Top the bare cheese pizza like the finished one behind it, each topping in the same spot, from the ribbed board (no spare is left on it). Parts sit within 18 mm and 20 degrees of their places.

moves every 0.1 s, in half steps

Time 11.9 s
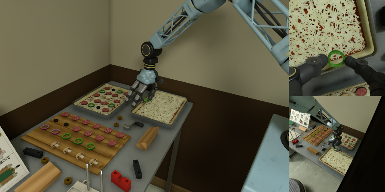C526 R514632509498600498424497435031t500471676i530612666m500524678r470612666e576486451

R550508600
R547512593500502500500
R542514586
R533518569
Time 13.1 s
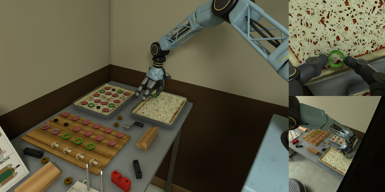C526 R527639538498600498424497435031t500471676i530612666m500525678r470612666e583505462

R499514502t500499500m500501500
R498506499502498501500
R500502500t500498500m500501500
Rm500501500
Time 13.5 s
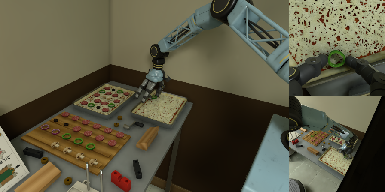C526 R527642539498600498424497435033t500470676i530612666m500526678r470612666e582506462

Rt500497500m500503500
Rt500496500m500504500
Rt500498500i500506496m500504500r500506496
R500498500i500509494r500509494
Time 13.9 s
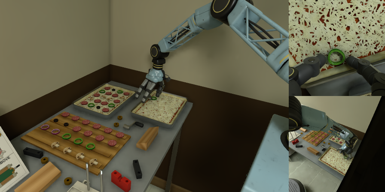C526 R527642539498600498424497435040t500466676i530613665m500530678r470613665e583506462

R500486500i500509493m500502500r500509493
R496474495t500499500i500506495m500502500r500506495
R483466474t500498500m500503500
R467468445i500503498m500502500r500503498
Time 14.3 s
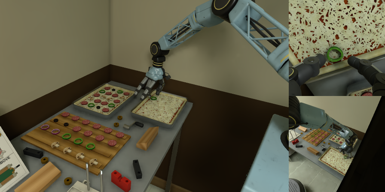C526 R526638537498600498424497435044t500466676i530623658m500532678r470623658e583502461

R452472425
R443480412
R440486406
R439490403i500501499r500501499
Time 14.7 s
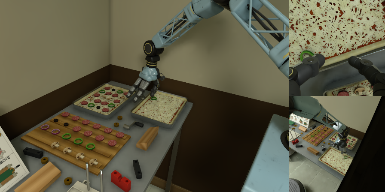C526 R515633520498600499424497435046t500465676i530623658m500533678r470623658e577491454

R439492403i500502498r500502498
R439494403498500499500
R438494405
R438496405
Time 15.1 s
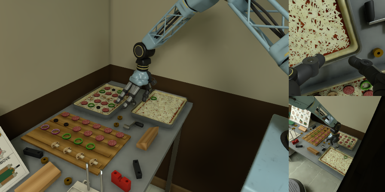C526 R503632500498600499424498435046t500464676i530623659m500533678r470623659e568483446

R439498403
R438498405
R440498406
R440500406
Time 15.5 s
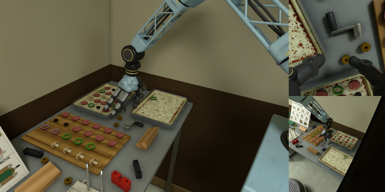C526 R491631481498600499424498435046t500464676i530623659m500533678r470623659e558478438

R439500403
R439500403
R439502403
R440502406
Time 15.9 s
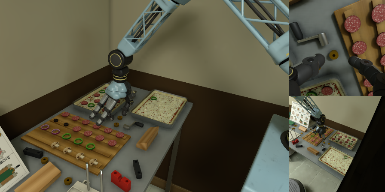C526 R480632463498600499424498435046t500464676i530623659m500533678r470623659e548475429

R439504403
R438506405
R438508405500500500500
R442510407
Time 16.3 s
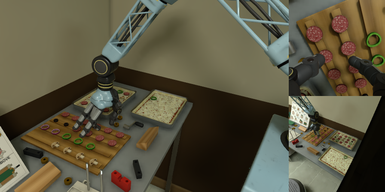C526 R466633441499600499424498435046t500464676i530623659m500533678r470623659e537475419

R446512412
R451514422
R462518442
R476518462
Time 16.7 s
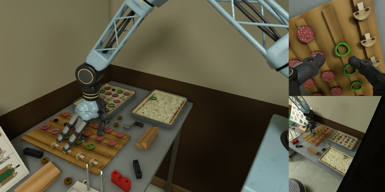C526 R457635427499600499424498435046t500464676i530623659m500533678r470623659e528477410

R490512482
R497504493
hold
hold
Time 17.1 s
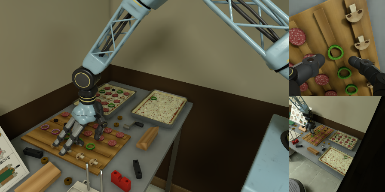C526 R455637423499600499424498435046t500464676i530623659m500533678r470623659e526478409

R504520500
R507538500500502500500t500502500i500502498m500498500r500502498
R505540499t500504499i500501499m500495499r500501499
R502526501t500502500i500502498m500499500r500502498
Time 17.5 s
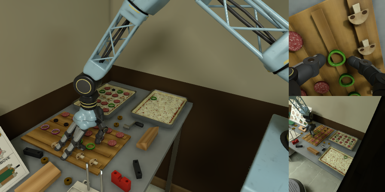C526 R456644423499600499423498436041t500466676i530622660m500531678r470622660e524481410

R500512500i500503497r500503497
hold
R500502500t500499500i500504496r500504496
Rt500502500i500503497m500498500r500503497
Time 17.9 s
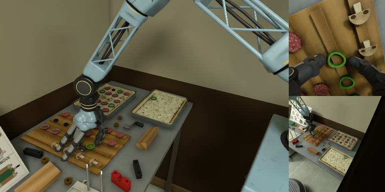C526 R456645423499600499423498436042t500467676i530622660m500532678r470622660e523482410

Rt500505500m500495500
Rt500505500
Rt500505500m500495500
Rt500501500m500499500
Rt500503499i500502498m500496499r500502498
Ri500499501r500499501
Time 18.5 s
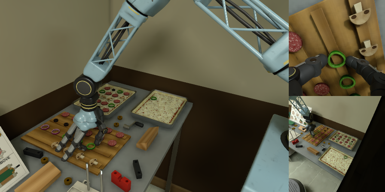C526 R456645423499600499423499436034t500470676i530621661m500527678r470621661e523482410

Rt500504499i500498502m500496499r500498502
Ri500498501m500496499r500498501
Ri500498501r500498501
Ri500498501r500498501
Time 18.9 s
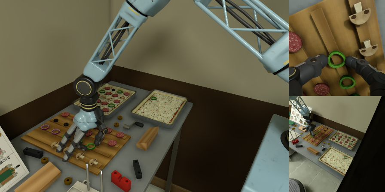C526 R456645423499600499423498436032t500471676i530617663m500526678r470617663e523482410

R500498500i500494504r500494504
R500488500
R502474504
R520462521500504500500
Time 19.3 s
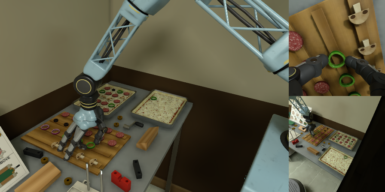C526 R456642423499600499423498436031t500471676i530612667m500525678r470612667e525481410

R540458545502508501500
R560464571501512503500i500501500r500501500
R571472584501512503500
R577482590500514500500
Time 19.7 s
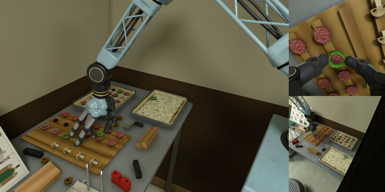C526 R466635436497600500419498441031t500471676i530613666m500525678r470613666e535474415

R578486588500514500500
R577490590502514501500i500501499m500497499r500501499
R578490591502514501500
R578494591503512499500
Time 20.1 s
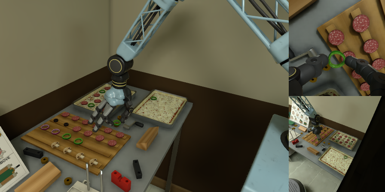C526 R480633452497600501414497448031t500471676i530613666m500525678r470613666e546471423

R577494590503512499500i500499500r500499500
R577496590503514499500
R578496591502514501500
R578496591503514502500
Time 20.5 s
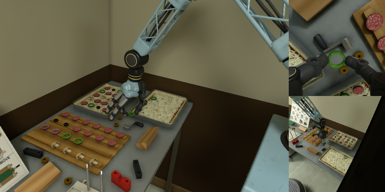C526 R495632470497600502410498457031t500471676i530612666m500525678r470612666e557470431

R578498588503514502500
R576498587503514499500
R577500590503514499500
R577500590502514501500
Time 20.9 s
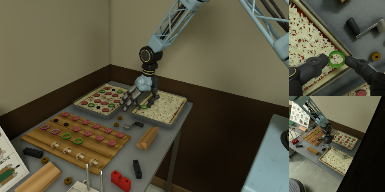C526 R513631491496600505406498467031t500471676i530612666m500525678r470612666e567472438

R579500589503514502500
R578500588504512500500
R577502590504512500500
R575506589502514501500
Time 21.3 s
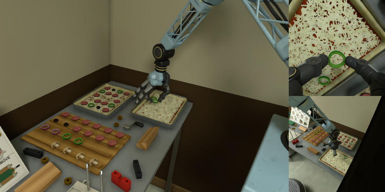C526 R529632510496600507403498475031t500472676i530612666m500525678r470612666e577475445

R578506591502514501500
R578506591503514499500
R576508587504514500500
R570512582504512500500
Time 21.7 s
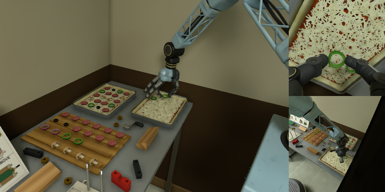C526 R544633528496600508401497485031t500471676i530612666m500525678r470612666e587482452

R562516572503510499500
R546518556503508499500
R532516536502506501500
R518510517502504501500
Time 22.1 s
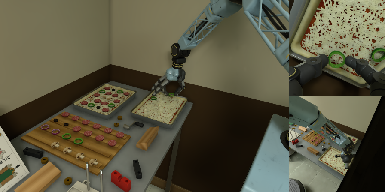C526 R554637540497600509400497491031t500471676i530612666m500525678r470612666e592489457

hold
hold
hold
hold
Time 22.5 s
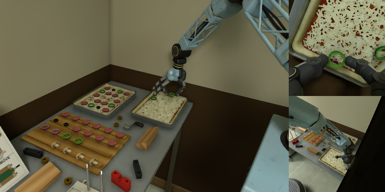C526 R555637541496599510400497492031t500471676i530612666m500525678r470612666e592489457

hold
R501512498
R504524498t500501500m500498500
R504526498m500499500
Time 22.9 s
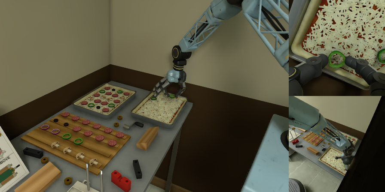C526 R556640541496599510400497492031t500471676i530612666m500526678r470612666e592491458

R503516499t500499500m500501500
R500506500
R500502500t500499500m500501500
Rt500498500m500501500
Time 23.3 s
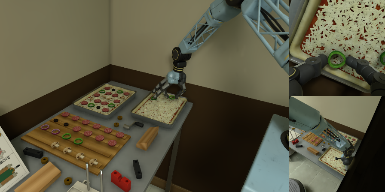C526 R556642541496599510400497492034t500470676i530612666m500527678r470612666e592492458

Rt500497500m500503500
Rt500497500m500503500
R500500500i500505497m500503500r500505497
R500498500i500509494m500502500r500509494
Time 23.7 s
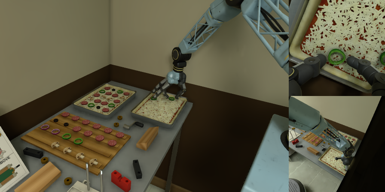C526 R556642541496599510400497492040t500467676i530616664m500530678r470616664e592492458

R500486500t500499500i500509493r500509493
R496474495500498500500t500499500i500506495m500502500r500506495
R477466479500496500500t500497500i500503497m500503500r500503497
R456470457498492499500i500505496r500505496
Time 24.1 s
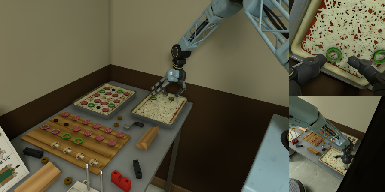C526 R553637538496599510401497490044t500466676i530621661m500533678r470621661e592489457

R432474438498490499500
R423482426497488501500
R420486424497488501500
R421490422497488498500
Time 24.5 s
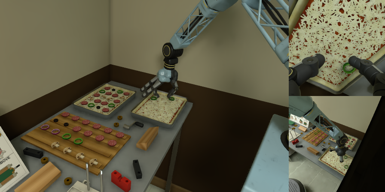C526 R538633524495600508402497482046t500464676i530625657m500534678r470625657e584481451

R416492422497488498500
R417494420497486498500
R418494423497486501500
R418496423497488501500
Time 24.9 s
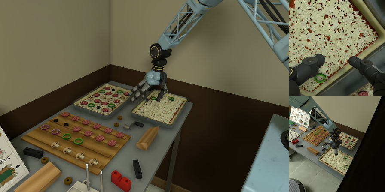C526 R521632508495600506404497473046t500464676i530625657m500534678r470625657e574477444

R417498420497488501500
R416498422497488498500
R418496423497488498500
R418498423498488499500
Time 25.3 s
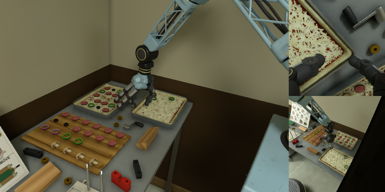C526 R504631492496600504406498465046t500464676i530625657m500534678r470625657e564475438

R419500421498486499500
R417500420498486499500
R417500420497488501500
R418500423497488501500
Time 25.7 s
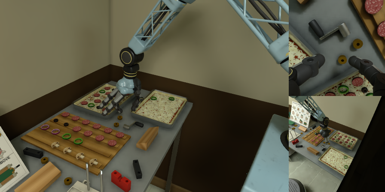C526 R488631475496600503410498457046t500464676i530625657m500534678r470625657e553474432

R419502421498488499500
R418504423498488499500
R416504422498488499500
R418502423498486499500
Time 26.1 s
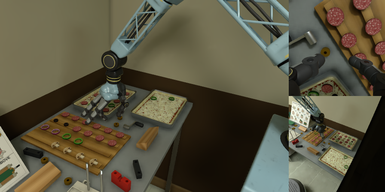C526 R473632461497600502413498450046t500464676i530625657m500534678r470625657e543476425

R419504421498486499500
R417506420498488499500
R418508423498488499500
R420510424498488499500
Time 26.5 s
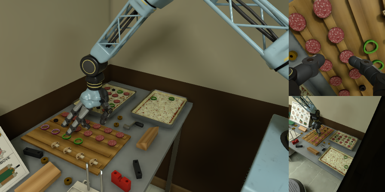C526 R456633445498600500418499442046t500464676i530625657m500534678r470625657e532479418

R426512430497488501500
R435514438497490501500
R451516454498492499500
R466516468500494500500
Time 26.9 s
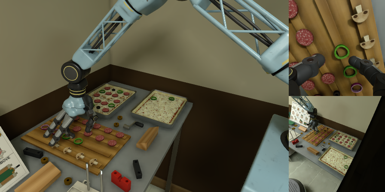C526 R443636432499600499423498436046t500464676i530625657m500534678r470625657e523485413

R482512483
hold
hold
hold
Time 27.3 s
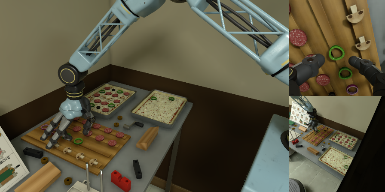C526 R441637430499600499424498435046t500464676i530625657m500534678r470625657e521487412

R502520501
R503538502t500502500m500498500
R503542502t500503499i500498502m500496499r500498502
R499526502t500502500i500499500m500499500r500499500
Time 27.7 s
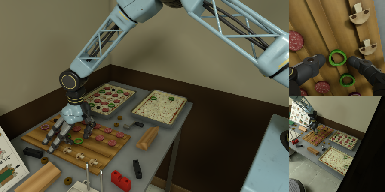C526 R441643430499600499424498435044t500465676i530625657m500532678r470625657e520490413

R500512500m500499500
Ri500501499r500501499
Ri500503497r500503497
Rt500501500m500499500
Rt500505500m500495500
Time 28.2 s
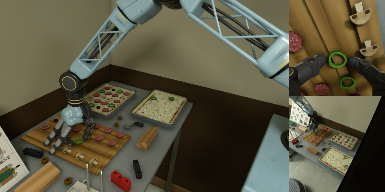C526 R441645430499600499424498436041t500467676i530621661m500531678r470621661e519491413

Ri500504496r500504496
Rt500505500m500495500
Rt500505500m500496500
Rt500502499i500504496m500497499r500504496
Rt500502499i500501499m500496499r500501499
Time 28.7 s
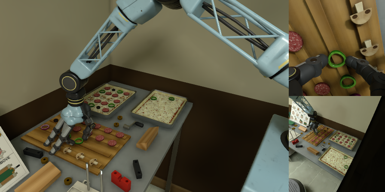C526 R441645430499600499424498435032t500471676i530619662m500526678r470619662e519491413

Rt500503499i500499500m500495498r500499500
Ri500499500m500495499r500499500
Rm500496499
Ri500502498r500502498
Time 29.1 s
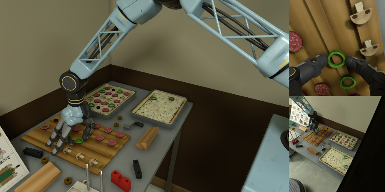C526 R441645430499600499424498435031t500471675i530613667m500525678r470613667e519491413

R500498500
R500486500
R503472502
R524460514
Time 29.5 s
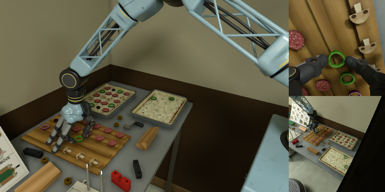C526 R441642430499600499424498435031t500471675i530611668m500525678r470611668e520489412

R550458530i500506495r500506495
R574464547
R590472556498500499500
R598482559
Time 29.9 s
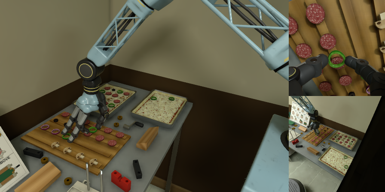C526 R457634440498600499424498435031t500471675i530611668m500525678r470611668e530480417

R597486560
R599490560
R598490561
R598492561
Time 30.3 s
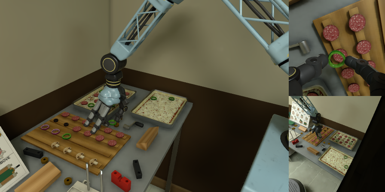C526 R477632453498600499424498435031t500471675i530611668m500525678r470611668e544474424

R598494561
R597498560
R597498560
R599498560
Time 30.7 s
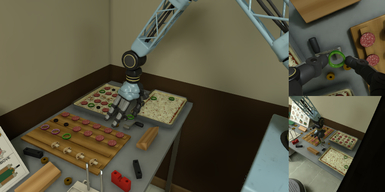C526 R497632465498600499424498435031t500471675i530611668m500525678r470611668e557470431

R598500561
R598500561
R597502560
R597502560500500500500
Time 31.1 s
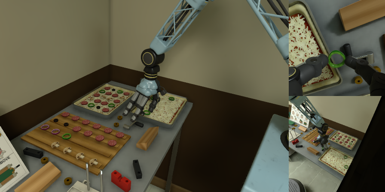C526 R514632476498600498424498435031t500471675i530611668m500525678r470611668e571469437

R597504560
R598508561
R598510559
R591512554
